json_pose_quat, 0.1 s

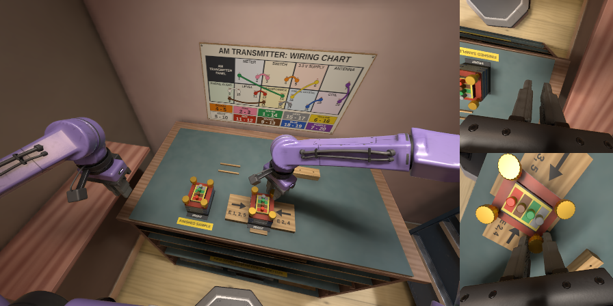R 459 -114 109, 1 -2 -100, 77 63 -1, 23. L 369 340 201, 0 0 -100, 10 100 0, 17. Base. Head 5 48. Camera 128 8 663, 67 6 -74, 9 -100 0
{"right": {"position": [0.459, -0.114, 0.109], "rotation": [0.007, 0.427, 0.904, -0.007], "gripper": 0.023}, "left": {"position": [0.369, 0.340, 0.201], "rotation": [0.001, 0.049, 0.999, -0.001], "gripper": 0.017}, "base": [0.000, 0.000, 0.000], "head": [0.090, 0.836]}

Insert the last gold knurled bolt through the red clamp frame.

{"right": {"position": [0.459, -0.114, 0.108], "rotation": [0.004, 0.434, 0.901, -0.003], "gripper": 0.000}, "left": {"position": [0.370, 0.339, 0.202], "rotation": [0.000, 0.049, 0.999, -0.002]}}
